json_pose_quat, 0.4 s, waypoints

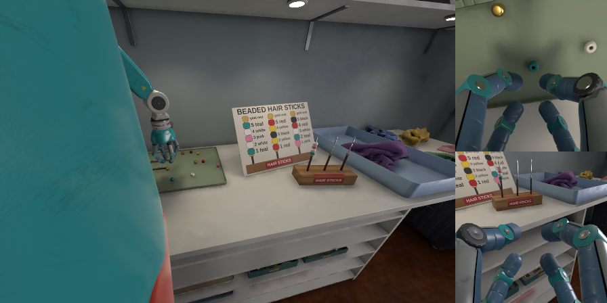R 320 -29 147, 85 53 -1, 38 -61 -70, 30, tips 0 -22 123, 22 0 123, 0 21 123, -22 0 123. L 196 632 105, 0 0 -100, 97 25 0, 26, tips 0 19 123, 19 0 123, 0 -20 123, -20 0 123. Base. Head 58 28. Camera 124 78 406, 47 75 -47, 85 -53 0
{"right": {"position": [0.320, -0.029, 0.147], "rotation": [0.437, -0.705, 0.074, -0.554], "gripper": 0.030, "thumb": [0.000, -0.022, 0.123], "index": [0.022, 0.000, 0.123], "middle": [0.000, 0.021, 0.123], "ring": [-0.022, 0.000, 0.123]}, "left": {"position": [0.196, 0.632, 0.105], "rotation": [0.001, -0.612, -0.791, -0.001], "gripper": 0.026, "thumb": [0.000, 0.019, 0.123], "index": [0.019, 0.000, 0.123], "middle": [0.000, -0.020, 0.123], "ring": [-0.020, 0.000, 0.123]}, "base": [0.000, 0.000, 0.000], "head": [1.013, 0.488]}

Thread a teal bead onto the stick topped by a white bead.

{"right": {"gripper": 0.029, "index": [0.021, 0.000, 0.123], "ring": [-0.021, 0.000, 0.123]}, "left": {"position": [0.192, 0.622, 0.015], "rotation": [-0.002, -0.609, -0.793, -0.007], "thumb": [0.000, 0.020, 0.123], "index": [0.020, 0.000, 0.123], "middle": [0.000, -0.020, 0.124]}}
